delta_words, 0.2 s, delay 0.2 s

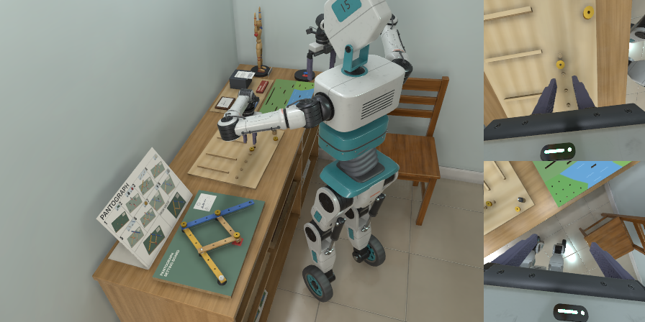R 311 1013 1778, 0 100 0, 85 0 53, 128. L -56 1243 1568, 0 100 -1, 93 -1 -38, 38. Base. Camera 1344, -5 66 75, 100 8 0

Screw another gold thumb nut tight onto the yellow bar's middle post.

R up 1 tipaway 0 L right 4 down 11 away 30 tipaway 0 B500500500
